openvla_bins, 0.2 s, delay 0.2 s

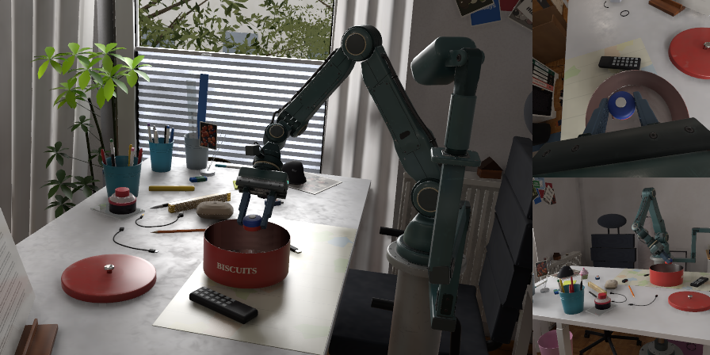R -30 96 1410, -23 87 -43, -96 -13 25, 43. Camera 658, 5 -95 -31

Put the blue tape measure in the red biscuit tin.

124 156 128 128 128 128 94
